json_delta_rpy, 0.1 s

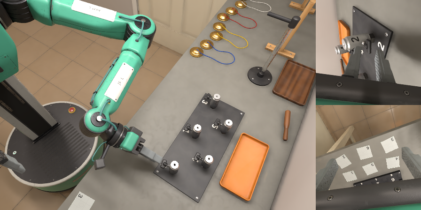R 551 -77 239, 0 0 -100, 0 100 0, 110. L 702 236 55, 78 32 -53, -55 -3 -84, 24. Camera 845 105 694, -36 36 -86, 72 70 -1

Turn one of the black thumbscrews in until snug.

{"right": {"position": {"x": 0.0, "y": -0.1, "z": 0.0}}, "left": {"position": {"x": 0.0, "y": -0.1, "z": 0.0}}}
